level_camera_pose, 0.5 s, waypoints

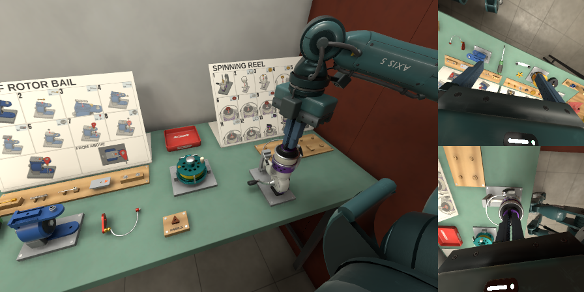R 166 259 347, 0 100 0, 54 0 -84, 6. L -489 91 43, 0 100 0, -88 0 -48, 110. Base. Head -29 38. Camera 445, 0 62 79, 100 0 0
R541565337500600500554500416006 L378523261500600500412500452110 B500500500 E500500

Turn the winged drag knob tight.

R542565337500600500498500400000
